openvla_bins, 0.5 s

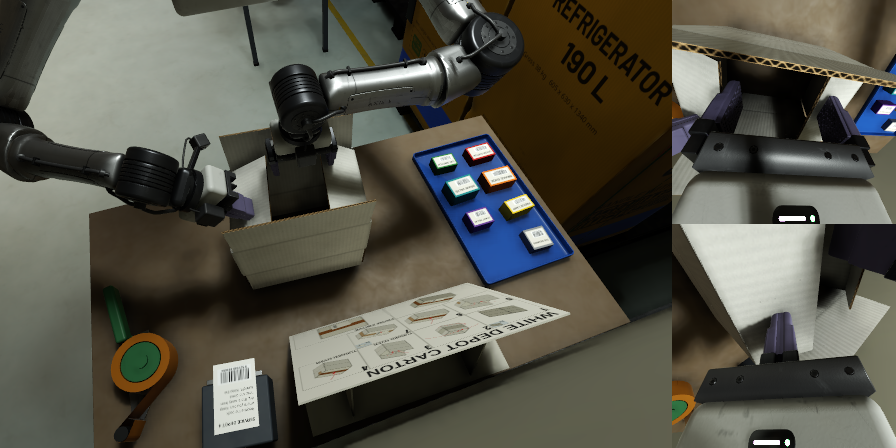R -164 -28 670, 65 23 73, 72 -49 -49, 0. L -64 -123 703, -6 33 94, 97 -21 13, 94. Base. Camera 808, 2 -49 -87

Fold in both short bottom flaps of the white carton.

128 132 135 128 127 127 2 111 144 148 128 128 128 255 128 128 128
